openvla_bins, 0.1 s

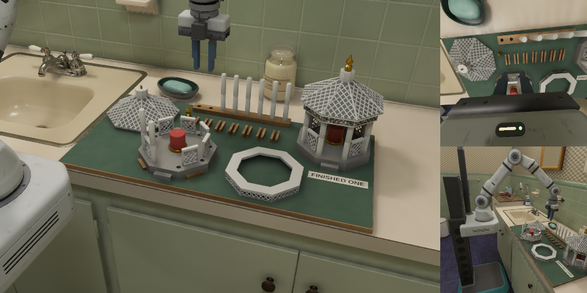R -39 -198 1054, -3 83 56, 96 18 -22, 25. Base. Camera 1413, 2 -83 -56

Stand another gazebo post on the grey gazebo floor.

137 125 140 128 128 128 59 128 128 128
